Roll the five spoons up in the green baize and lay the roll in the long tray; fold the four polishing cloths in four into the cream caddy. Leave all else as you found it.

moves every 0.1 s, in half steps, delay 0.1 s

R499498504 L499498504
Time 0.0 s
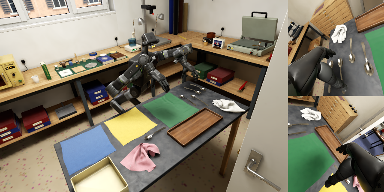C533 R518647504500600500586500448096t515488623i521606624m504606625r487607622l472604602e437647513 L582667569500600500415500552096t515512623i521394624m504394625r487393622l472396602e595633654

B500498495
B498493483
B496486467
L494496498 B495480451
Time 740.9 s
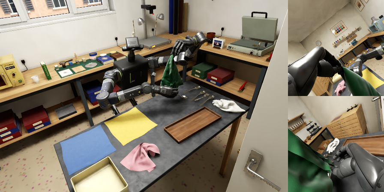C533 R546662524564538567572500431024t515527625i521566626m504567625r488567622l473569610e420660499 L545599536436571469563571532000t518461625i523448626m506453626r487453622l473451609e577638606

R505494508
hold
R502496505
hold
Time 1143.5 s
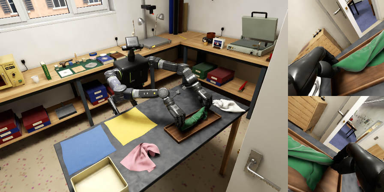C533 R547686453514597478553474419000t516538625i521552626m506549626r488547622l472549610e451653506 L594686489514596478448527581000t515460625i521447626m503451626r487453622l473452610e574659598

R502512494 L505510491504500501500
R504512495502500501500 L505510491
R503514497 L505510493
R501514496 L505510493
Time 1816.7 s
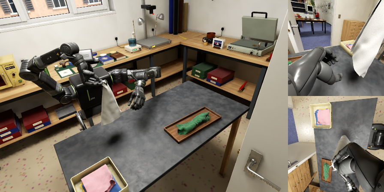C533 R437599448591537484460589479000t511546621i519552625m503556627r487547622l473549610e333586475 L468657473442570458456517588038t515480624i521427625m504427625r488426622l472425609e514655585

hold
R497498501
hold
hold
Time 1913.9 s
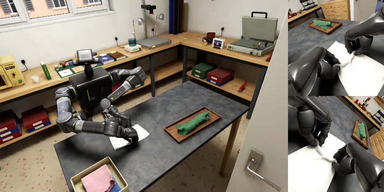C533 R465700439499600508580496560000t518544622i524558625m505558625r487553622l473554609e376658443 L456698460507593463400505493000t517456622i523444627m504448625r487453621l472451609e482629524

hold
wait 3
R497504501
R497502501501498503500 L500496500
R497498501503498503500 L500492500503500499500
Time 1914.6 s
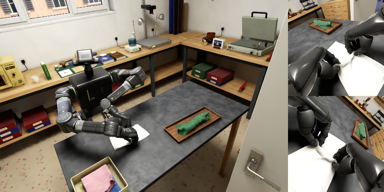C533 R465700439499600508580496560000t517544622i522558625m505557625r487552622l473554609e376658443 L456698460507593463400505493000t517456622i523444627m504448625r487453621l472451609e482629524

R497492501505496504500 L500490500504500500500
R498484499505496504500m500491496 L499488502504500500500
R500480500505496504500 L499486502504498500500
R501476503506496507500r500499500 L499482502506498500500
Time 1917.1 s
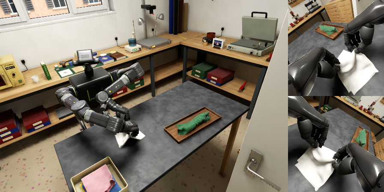C533 R466683438487597520574496567000t517544622i522558625m504556624r487551622l473553609e396648456 L456682459508597477401505489000t517456622i523444627m504448625r487453621l472451609e478622525

R490480509501502498500 L494482511500502500500
R487472512503504499500 L492474514502504501500
R484464515503508499500 L492468516502506501500
R485458516501508498500 L492462516500508500500
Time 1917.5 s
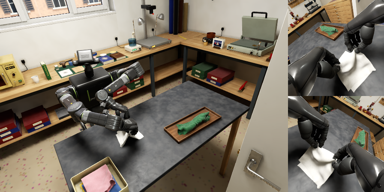C533 R464680440488597521575495566000t517544622i522558625m504556624r487551622l473553609e391647452 L455679461507597477401505491000t517456622i523444627m504448625r487453621l472451609e478620526

R484456515500510500500 L494460517500510500500e502472522
R484456513500510500500e466480483 L494458517500510500500e498464527
R485456511501512498500e466478483 L496456516500512500500e495458530
R486456510501514498500 L498456516500514500500e501464532
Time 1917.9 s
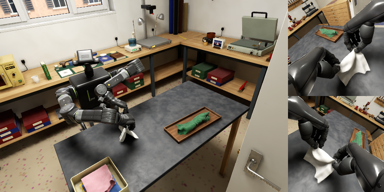C533 R461671442490597522579495561000t517544622i522558625m504556624r487551622l473553609e381643446 L454671464506597477400505498000t517456622i523444627m504448625r487453621l472451609e478613532

R486458508503518499500 L501456513501518498500
R487458506501522498500 L507458511501522498500
R487458501501526498500 L511460506501526498500
R487460500501528496500 L513460505501528496500
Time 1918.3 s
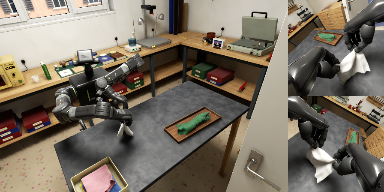C533 R459663443494597523586493550000t517544622i522558625m504556624r487551622l473553609e373640443 L454663466503597477401506511000t517456622i523444627m504448625r487453621l472451609e481608539

R487462500501530496500 L514462503500530496500
R489466500500530496500 L515468501500530496500
R490472498500530496500 L518472498500530496500
R493478497500530496500 L519476494500530496500
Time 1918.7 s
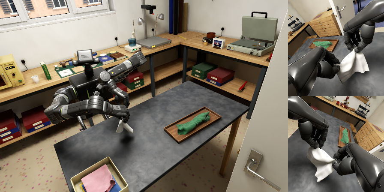C533 R457656443501597524594491531000t516544622i522558625m504556625r487551622l473553609e364638440 L457656466502597477405509531000t517456622i523444627m504448625r487453621l472451609e485608545

R493480497501530496500e462484494 L520480493499530497500
R493482497499530497500 L520482493499530497500
R493482497499530497500 L519482494499530497500
R492482499499530497500 L519482494499530497500
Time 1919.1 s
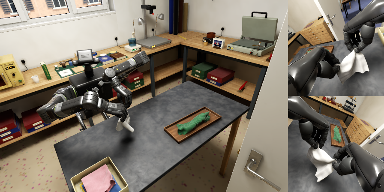C533 R456653442508597523598489514000t516544622i522558625m504556625r487551622l473553609e358635440 L461653464499597476412511547000t517456622i523444627m504448625r487453621l472451609e490609549

R493482497500530496500 L520484493497530497500
R494482498498530495500 L519484490497530497500
R496486499497530497500 L519486488498530495500
R496486500497530497500 L520488486498530495500
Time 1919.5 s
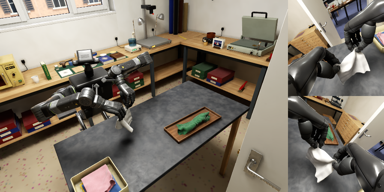C533 R455650441515597520599486494000t516544622i522558625m504556625r487551622l473553609e351632439 L464650462496597476424513564000t517456622i523444627m504448625r487453621l472451609e495613554

R496490500497530497500e478474507 L518490486497530497500
R496490500498530495500e478476507 L518490486497530497500
R497490501498530495500e482476508 L518490486497530497500
R497492501497530497500e488478508 L518492486495530496500t502473485
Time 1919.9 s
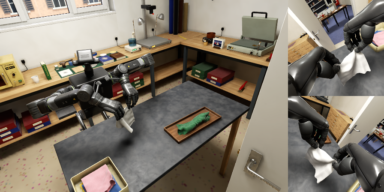C533 R455648440522597514594483471000t516544622i522558625m504556625r487551622l473553609e345627441 L469648459494597476441516579000t517456622i523444627m504448625r487453621l472451609e499618558

R497490501497530497500e489472511 L519490484495530496500
R497490501497528497500 L518490486497528497500
R497490501497526497500 L516490487497526497500
R497492501496524499500 L513494488496522499500
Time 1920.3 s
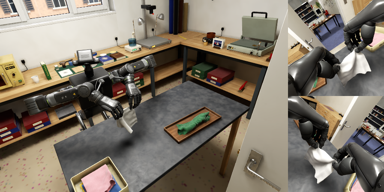C533 R455647440526596509588481456000t516544622i522558625m504556625r487551622l473553609e344623443 L472647456492596475457519588000t517455622i523444627m504448625r487453621l472451609e502621559

R500494500496518499500 L510494491496518499500
R499494502498512499500 L506496496498512499500
L503496499
hold
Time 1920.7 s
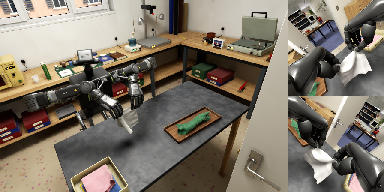C533 R455646440528596503581479445000t516544622i522558625m504557625r487551622l473553609e344619444 L474646453490596475469521593000t517455622i523444627m504448625r487453621l472451609e503625559

R497498501
hold
hold
hold
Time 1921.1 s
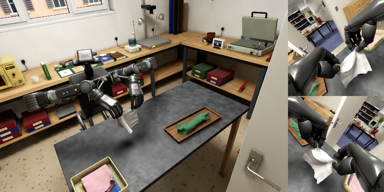C533 R455646440528596503580479445000t516544622i522558625m504557625r487551622l473553609e344619444 L474646453489596474469521593000t517455622i523444627m504448625r487453621l472451609e503625559

hold
R497498501
hold
hold
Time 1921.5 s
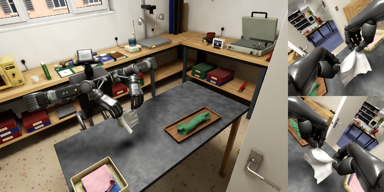C533 R455646440528596503580479445000t516544622i522558625m504557625r487551622l473553609e344619444 L474646453489596474469521593000t517455622i523444627m504448625r487453621l472451609e503625559

R497498501
hold
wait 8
L499498504501500498500
R497498501497500501500
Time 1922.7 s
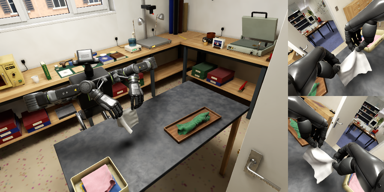C533 R455646439527596503581479445000t516544622i522558625m504557625r487551622l473553609e344619444 L474646453489596474469521593000t517455622i523444627m504448625r487453621l472451609e503625559

R496498500 L500498504501500496500
R496498500497502501500
R496496499497502501500 L501498503501500496500
R499498502500500500500 L499498502500500500500
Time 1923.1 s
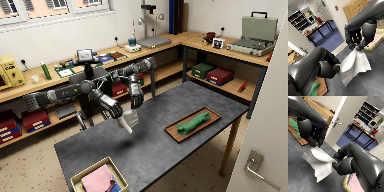C533 R454646439527596502580479445000t516544621i522558626m504556625r487551622l473553609e344619444 L474646454491596475469521593000t517455622i523444627m504448625r487453621l472451609e503624559

R499498502500500500500
R499498502 L499498502
hold
hold
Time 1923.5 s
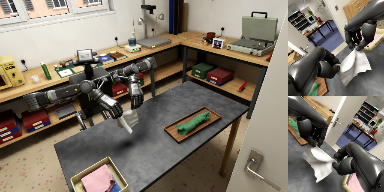C533 R455646439527596502580479444000t516544621i522558626m504556625r487551622l473553609e344619444 L474646454491596475469521593000t517455622i523444627m504448625r487453621l472451609e503624559

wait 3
L499498502499500497500 B500498500
R499496502497500501500 B500491500
B501481500
B501469500
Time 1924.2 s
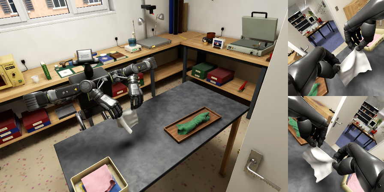C533 R454646439526597500581479445000t516544621i522558626m504556625r487551622l473553609e343619444 L474646453491596474469522593000t517455622i523444627m504448625r487453621l472451609e502624558

B501458500
B501449501
R492498499501500498500 L494496500501500498500 B502443501
B502439500
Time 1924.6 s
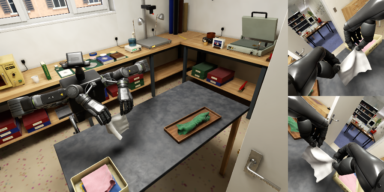C533 R438646426526597501580479445000t516544621i522558626m504556625r487551622l473553609e329619433 L457646440492596475469522593000t517455622i523444627m504448625r487453621l472451609e488624547

B502437500
B502437500
B502440501
B501445501
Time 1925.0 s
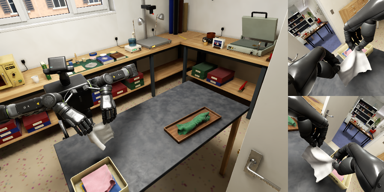C533 R414646407526596501580478445000t516544621i522558626m504556625r487551622l473553609e304619412 L434646421492597475469522593000t517455622i523444627m504448625r487453621l472451609e462624527

B501452500
B501461500
B501471500
B501482500
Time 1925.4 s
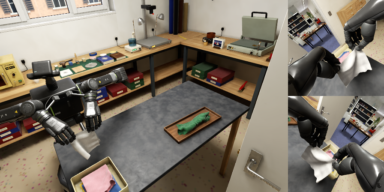C533 R400646396527596501580478445000t516544621i522558626m504556625r487551622l473553609e290619402 L420646411493597475469522593000t517455622i523444627m504448625r487453621l472451609e448624517

hold
hold
R502496505
hold
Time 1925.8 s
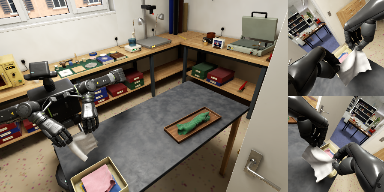C533 R399646396526596501581478445000t516544621i522558626m504556625r487551622l473553609e289619400 L419646410492596475469522593000t517455622i523444627m504448625r487453621l472451609e447624515

hold
hold
hold
hold
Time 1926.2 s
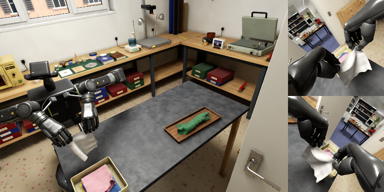C533 R399646395526596501581478445000t516544621i522558626m504556625r487551622l473553609e289619400 L419646410492596475469522593000t517455622i523444627m504448625r487453621l472451609e447624515

hold
L499498502
R501498496498500499500 L501498496
R505498491 L505498491497500497500
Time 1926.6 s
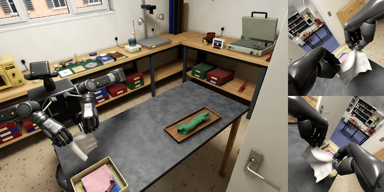C533 R399646395526596501581478445000t516544621i522558626m504556625r487551622l473553609e289619400 L419646410492596475469522593000t517455622i523444627m504448625r487453621l472451609e447624515

R512498479495500496500 L511498481495500496500
R518496470494500493500 L517498472493500495500
R521498461490500492500 L523498462492500493500
R525496456488500491500 L527496457488500491500
